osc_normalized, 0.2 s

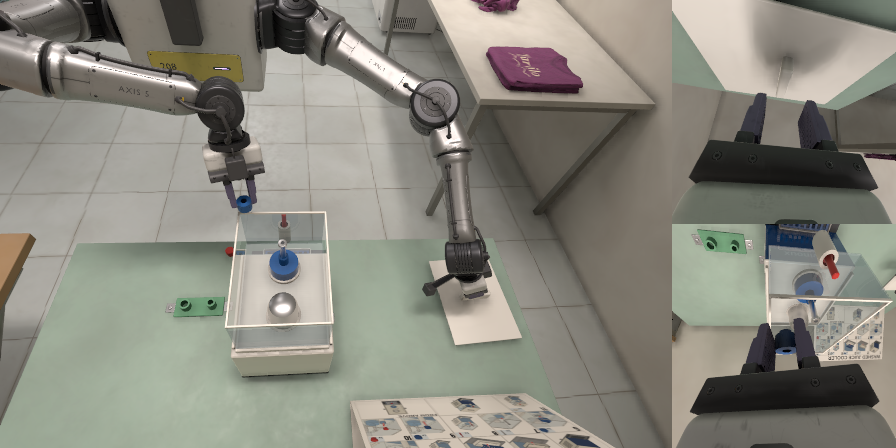R 456 134 354, 33 10 -94, -29 96 0, 25. L 527 676 96, -4 47 -88, -100 -6 1, 42. Base. Camera 894 244 877, -58 10 -81, 6 99 8

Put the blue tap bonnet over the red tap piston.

[-0.136, 0.225, -0.033, -0.003, 0.002, 0.060, 1.00, 0.000, 0.000, 0.000, 0.000, 0.000, 0.000, 0.11, 0.000, 0.000, 0.000]
